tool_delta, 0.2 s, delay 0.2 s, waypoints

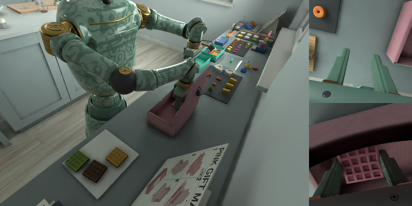R 173 553 606, 1 100 1, -59 1 -80, 58. L 231 448 778, 7 100 -6, -58 -1 -81, 35. Base. Camera 1389, 5 67 74, 100 -8 0

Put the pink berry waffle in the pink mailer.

R500501533500500500499 L500501500 B500500500
